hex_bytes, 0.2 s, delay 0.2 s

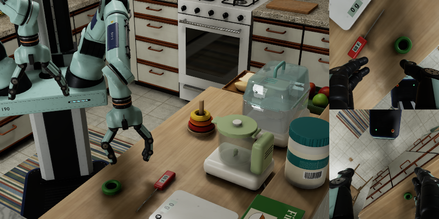R -450 699 1383, 0 100 0, 98 0 18, 152, tips 0 -92 177, 15 90 178, -15 90 178. L -138 852 1207, 6 99 -13, -98 4 -19, 82, tips 0 53 177, 15 -51 178, -15 -52 178. Camera 939, -1 49 87, 100 3 0

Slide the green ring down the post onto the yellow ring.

8017FE8008008007FD0008008008008008008008008008008C993B85D8028187F8745800800800800800800800800800
